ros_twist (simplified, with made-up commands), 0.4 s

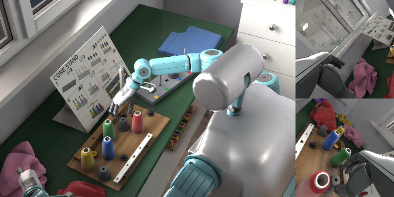R 605 -83 825, 0 0 -100, 42 91 0, 42, tips 15 18 124, 24 75 125, 6 75 125. L 515 459 996, 34 -14 -93, -88 31 -36, 96, tips 15 12 123, 21 -106 124, 4 -106 125. Base. Camera -173 812 2034, 43 -59 -69, -81 -59 0

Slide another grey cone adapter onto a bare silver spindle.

right_twist: {linear: {x: 0.000, y: 0.001, z: -0.003}, angular: {x: 0.00, y: 0.00, z: 0.00}}
right_gripper: {position: 0.042}
right_thumb: {thumb_x: 0.000, thumb_y: 0.000, thumb_z: 0.000}
right_index: {index_x: 0.000, index_y: 0.000, index_z: 0.000}
right_middle: {middle_x: 0.000, middle_y: 0.000, middle_z: 0.000}
left_twist: {linear: {x: 0.000, y: 0.000, z: 0.000}, angular: {x: 0.00, y: 0.00, z: 0.00}}
left_gripper: {position: 0.096}
left_thumb: {thumb_x: 0.000, thumb_y: 0.000, thumb_z: 0.000}
left_index: {index_x: 0.000, index_y: 0.000, index_z: 0.000}
left_middle: {middle_x: 0.000, middle_y: 0.000, middle_z: 0.000}
cmd_vel: {linear: {x: 0.000, y: 0.000}, angular: {z: 0.000}}
